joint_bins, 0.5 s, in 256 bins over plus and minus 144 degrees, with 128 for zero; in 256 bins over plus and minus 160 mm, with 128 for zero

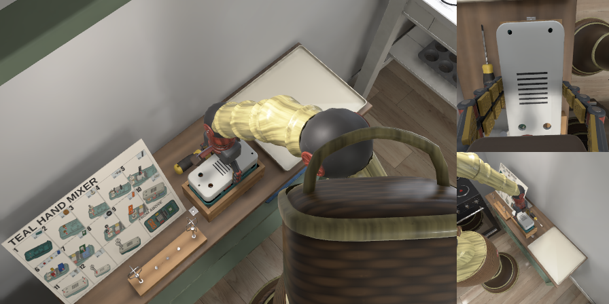R joints -22 4 38 102 0 35 90, 475 183 155, 1 0 -100, -92 -38 -1, 91. Torso joints 312. Base. Camera -38 339 1439, 39 -13 -91, -33 -94 -1

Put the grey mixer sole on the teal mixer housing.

128 129 129 128 128 127 128 166 128 128 128 128
